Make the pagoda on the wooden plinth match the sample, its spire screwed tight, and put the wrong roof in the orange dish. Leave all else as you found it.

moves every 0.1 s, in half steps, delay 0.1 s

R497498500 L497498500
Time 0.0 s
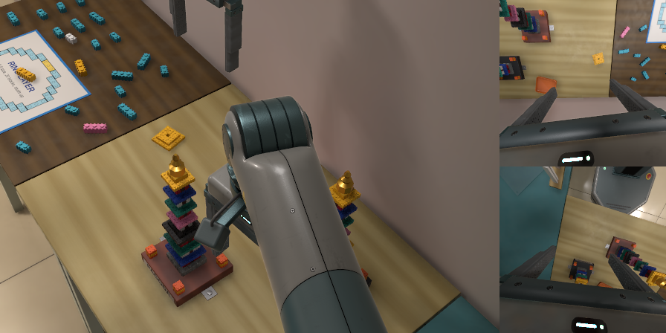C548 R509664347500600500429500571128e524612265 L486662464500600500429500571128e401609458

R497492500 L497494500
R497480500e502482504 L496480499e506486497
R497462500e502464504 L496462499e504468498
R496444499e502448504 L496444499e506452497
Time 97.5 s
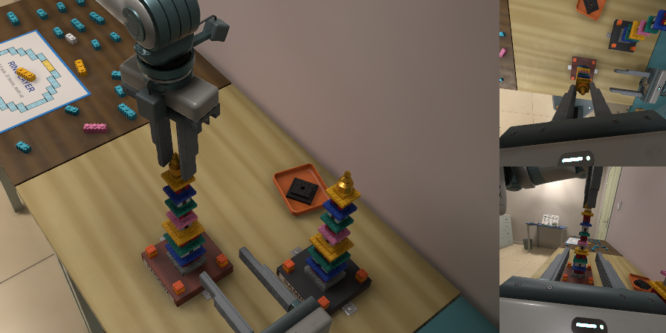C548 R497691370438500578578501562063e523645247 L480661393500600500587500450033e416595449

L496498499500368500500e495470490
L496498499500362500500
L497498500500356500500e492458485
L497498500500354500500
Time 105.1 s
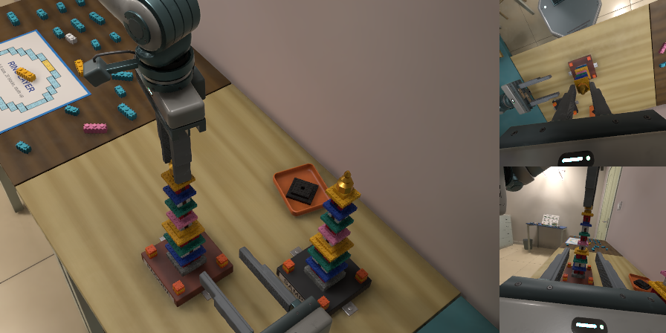C548 R497691370438500578578501562063e523645247 L479662392500600500444500583033e411569437

L497498500501352499500e495446441
L497498500501352499500
L497498500501352499500e497450429
L497498500500350500500
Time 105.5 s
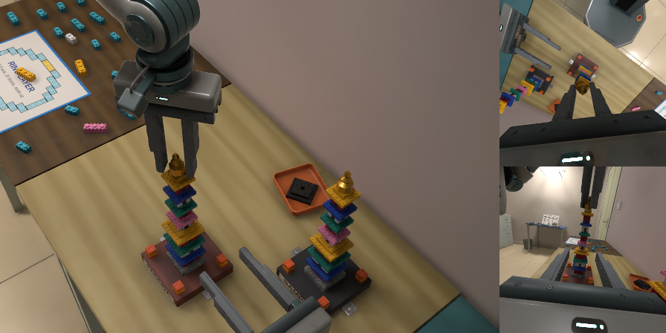C548 R497691370438500578578501562063e523645247 L479662392500600500400500508033e409560427

L497496500499352499500e500456418
L497496500499382499500
L499496501501430499500
hold
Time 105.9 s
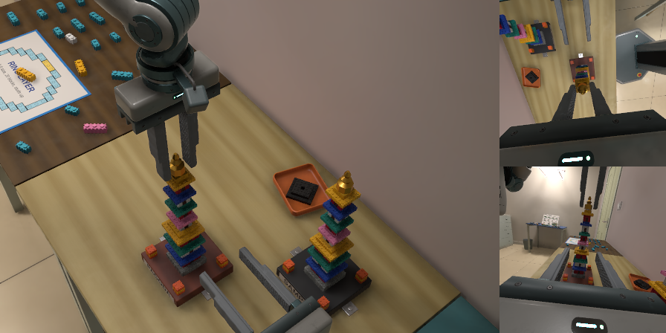C548 R497691370438500578578500562063e523645247 L479661392500600500425500433033e408552414

hold
hold
L496500499500510500479
L494500497500552500500e507542572
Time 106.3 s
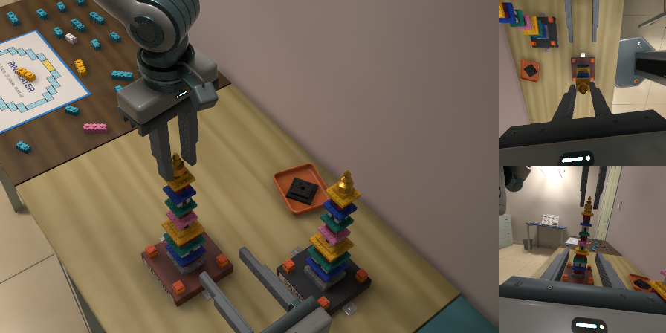C548 R497691370438500578578501562063e523645247 L480661393500600501430500429033e408551411

L497498500499598499500
L497498500497632500500
L497498500497646500500
L497498500500650500500
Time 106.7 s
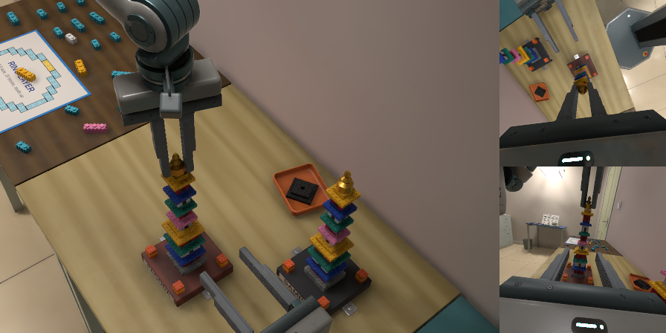C548 R497691370438500578578501562063e523645247 L479661392500600501402500478023e409558424

L497498500500650500500e512566563
L497498500499648501500
L497498500499648501500e514562546
L497498500499648501500
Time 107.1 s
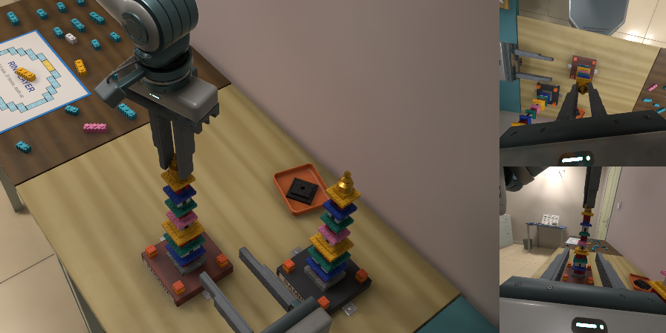C548 R497691370438500578578501562063e523645247 L479661392500600500422500563023e410569436

L497498500500648500500e515558533
L497498500500648500500
L497498500500650500500e515554525
L499498499500650500500
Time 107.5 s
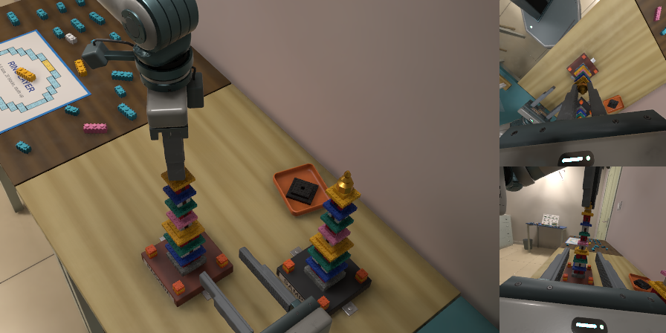C548 R497691370438500578578501562063e523645247 L479661392500600500501500600023e412579443

L499498499500650500500e516550518
L499500499500648500500
L499500499500648500500e513546512
L499500499500646500500
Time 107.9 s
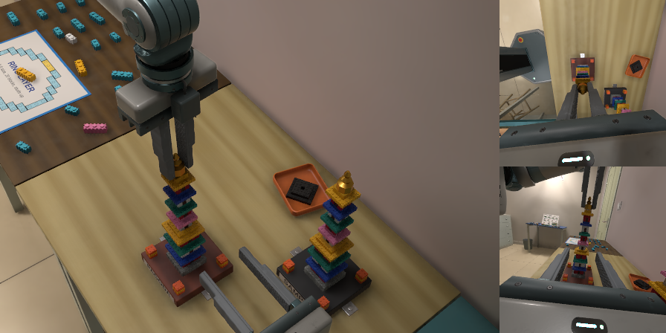C548 R497691370438500578578501562063e523645247 L479661393500600500579500562023e414587447

L499500499500644500500e512540508
L497500500500638500500e509528505
L497500500500632500500e507520504
L497500500500630500500
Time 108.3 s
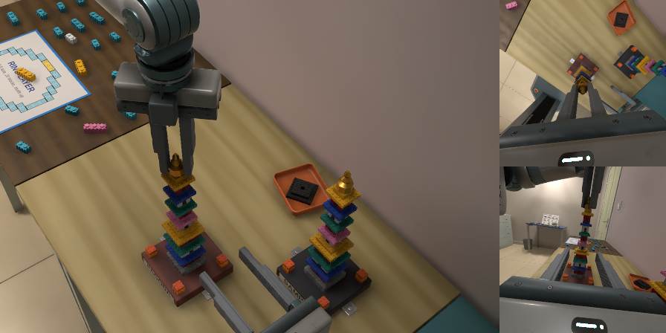C548 R497691370438500578578500562063e523645247 L479662393500600500598500481023e416594449

L497500500500634500500e510530504
L497500500500638500500
L497500500500640500500
L497500500500640500500e513536501
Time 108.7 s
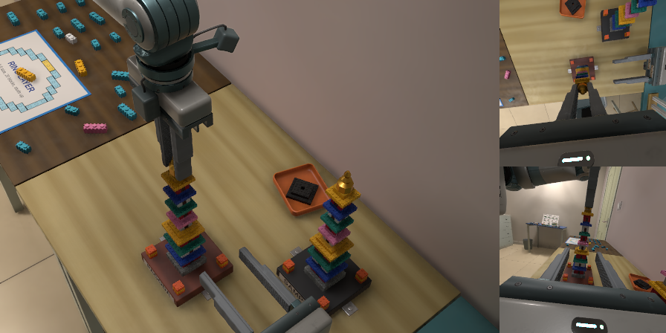C548 R497691370438500578578501562063e523645247 L480662393500600500554500416023e417598450

L497500500500642500500
L497500500500628500500e508524500
L497500500500586500500
hold
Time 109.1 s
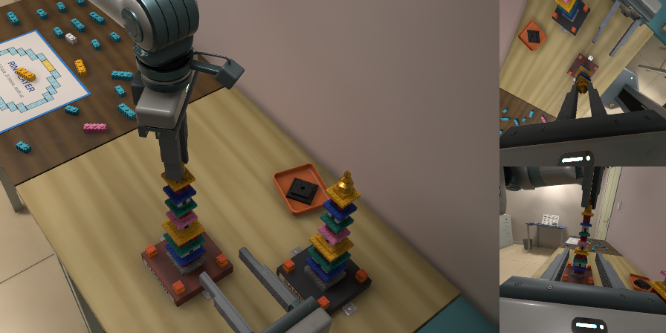C548 R497691370438500578578501562063e523645247 L480662392500600500477500403023e418604451

hold
hold
hold
L497500500500452500510e500482494
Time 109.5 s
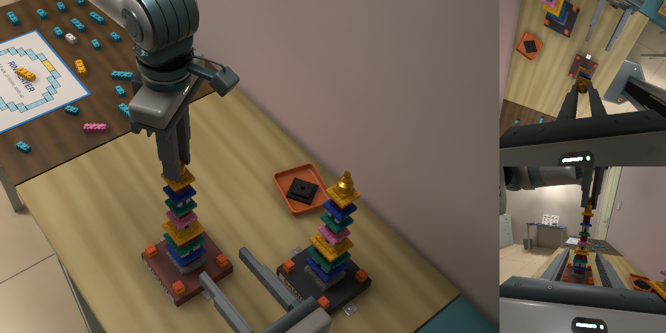C548 R497691370438500578578500562063e523645247 L480662392500600500467500406023e418605451

L497500500500406500500e495468493
L497498500500370500500
L496496499500360500500e494464492
L496496499500358500500
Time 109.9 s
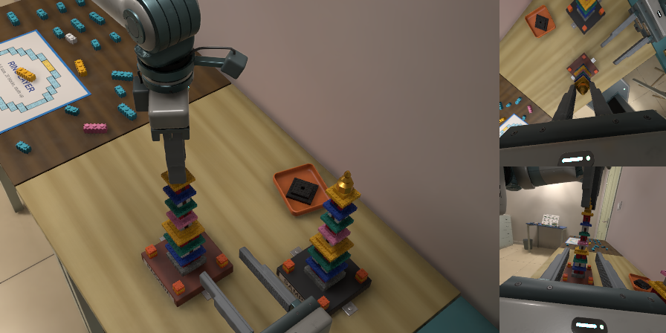C548 R497691370438500578578501562063e523645247 L480662392500600500520500402033e417600450

L497496500500358500500e493462490
L497498500500358500500
L497498500501358499500e492460488
L497498500500356500500
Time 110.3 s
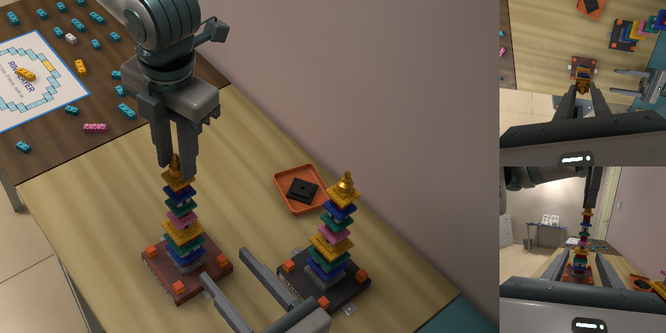C548 R497691370438500578578501562063e523645247 L480662393499600500587500451033e416594449

L496498499500354500500e492458485
L497498500500354500500
L497498500500352500500e492454479
L497498500500352500500
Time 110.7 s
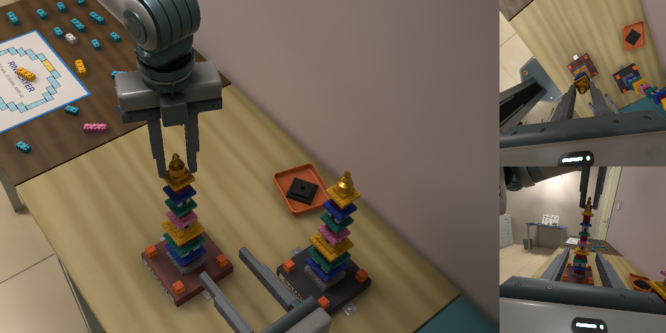C548 R497691370438500578578501562063e523645247 L480662393500600500593500536033e414587446

L497498500500350500500e492450473
L496498499500352500500
L497496500500352500500e492448465
L497498500500352500500
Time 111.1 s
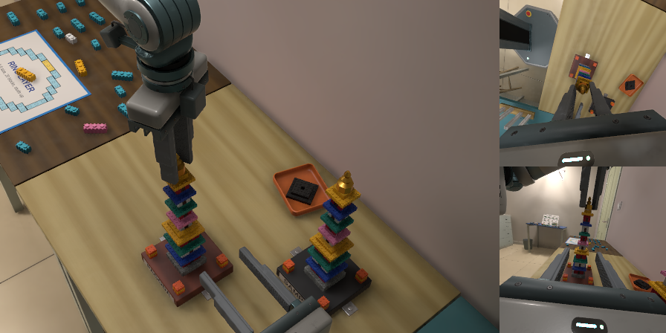C548 R497691370438500578578501562063e523645247 L480662392500600500530500595033e412578442

L497498500500350500500e493448458
L496498502500350500500
L496496502500350500500e492444449
L497498500500352500500
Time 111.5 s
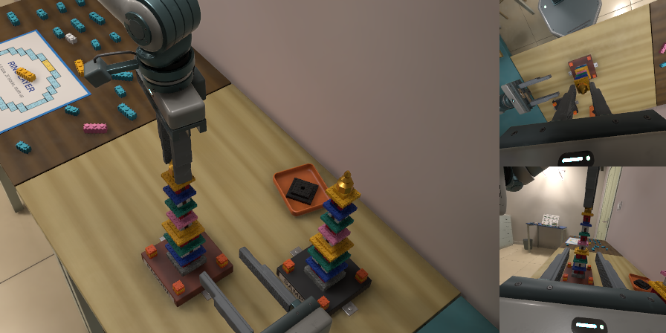C548 R497691370438500578578500562063e523645247 L479662392500600500444500583033e410568436

L497498500500352500500e496446436
L497498500501352499500
L497496500501352499500e497450427
L497496500501352499500
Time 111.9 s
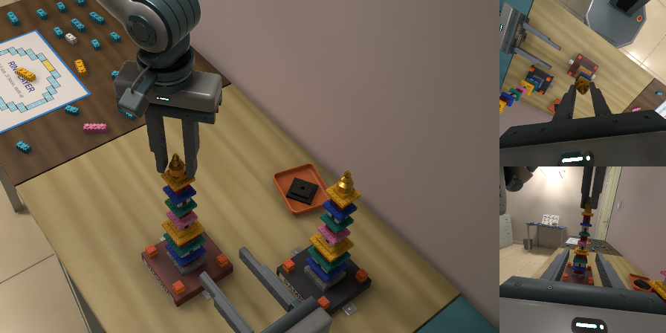C548 R497691370438500578578501562063e523645247 L480662392500600500400500508033e409559425

L497498500500352500500e501460419
L497498500500382500500
L497498500500430500500
hold
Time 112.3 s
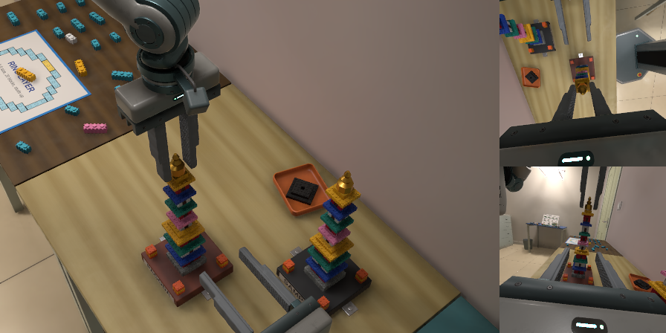C548 R497691370438500578578501562063e523645247 L480662392500600500425500433033e408551412

hold
hold
L497498500500510500480
L496498499500552500500e505538571
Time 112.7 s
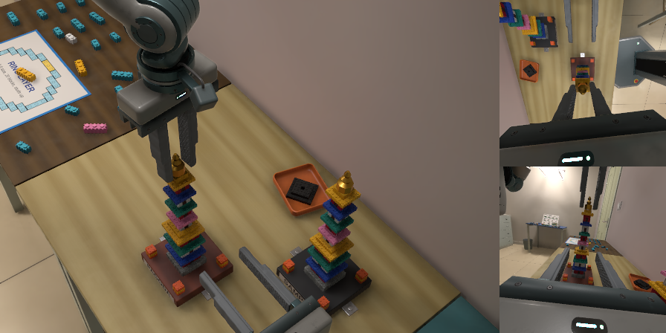C548 R497691370438500578578501562063e523645247 L479662393500600500430500429033e408550410

L497498500499598499500
L497498500499632499500
L497498500499646499500
L497498500500650500500
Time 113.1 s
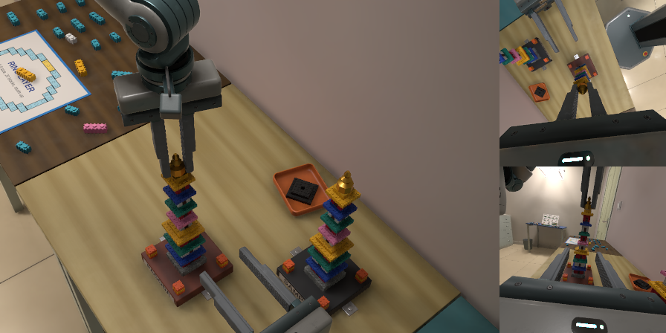C548 R497691370438500578578501562063e523645247 L479662392500600501402500478022e409557422

L497498500499650501500e512566566
L497498500499648501500
L497498500499648501500e513560548
L497498500500648500500
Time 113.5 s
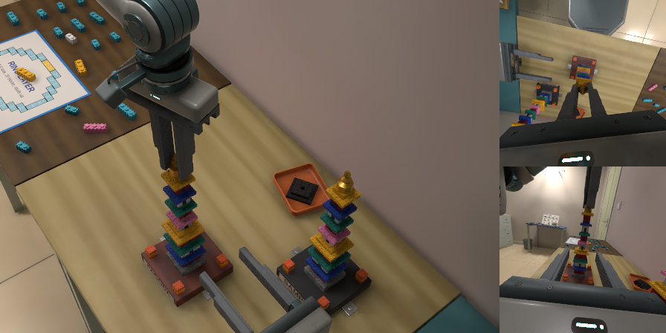C548 R497691370438500578578501562063e523645247 L479662392500600501423500563022e410567435

L497498500500648500500e514560538
L497498500500648500500
L497498500499648501500e515556528
L497498500500648500500
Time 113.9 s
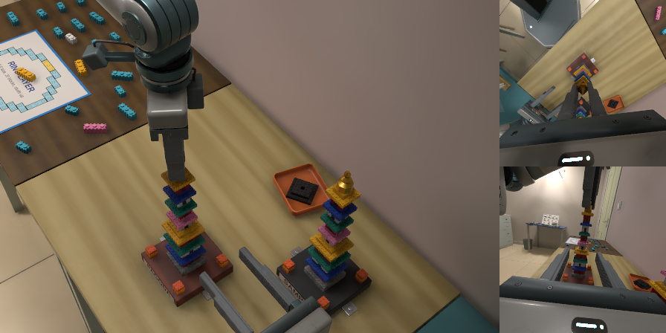C548 R497691370438500578578501562063e523645247 L479662393500600500501500600023e412577442

L497498500500650500500e515550519
L497498500500650500500
L497498500500648500500e515552516
L497498500500646500500e513544512
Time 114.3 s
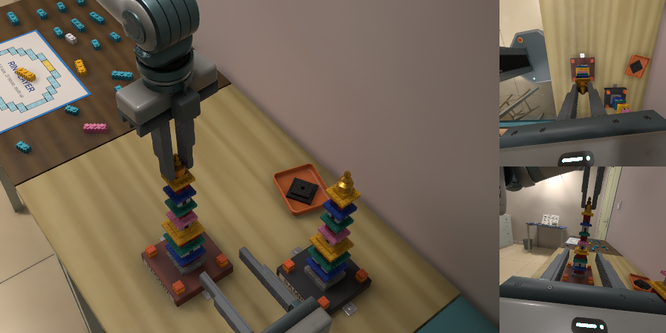C548 R497691370438500578578501562063e523645247 L479662393500600500579500561023e414586446

L497498500500644500500
L497498500500638500500
L497498500500630500500e510528504
L497498500500630500500e507518501
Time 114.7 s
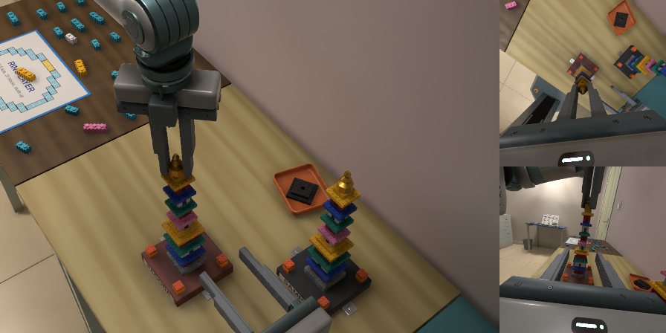C548 R497691370438500578578501562063e523645247 L479662393500600500598500481023e416594449

L497498500500634500500
L497498500500638500500e511530502
L497498500500640500500
L497498500500642500500e513534501
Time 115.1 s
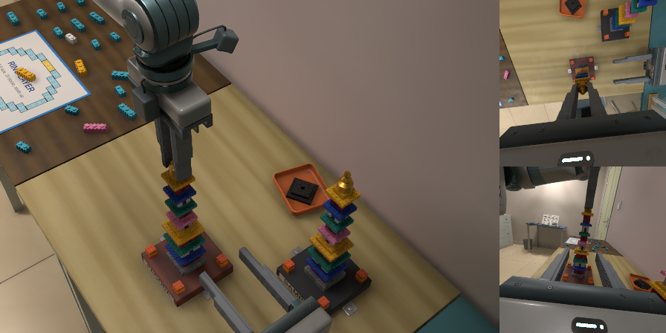C548 R497691370438500578578501562063e523645247 L479662393500600500554500416023e416598450

L497498500500642500500
L497498500500628500500e508526500
L497498500500584500500
L497498500500540500500
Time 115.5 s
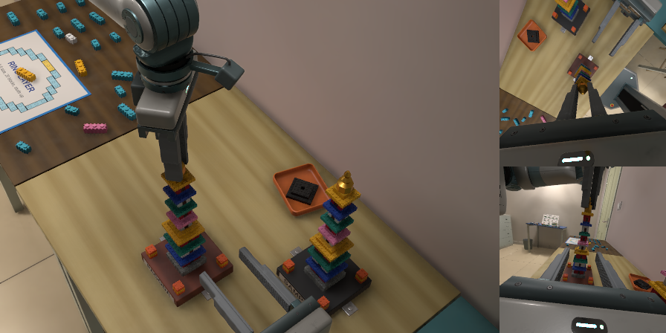C548 R497691370438500578578501562063e523645247 L479662392500600500476500403023e418603451

hold
hold
hold
L497498500500454500510
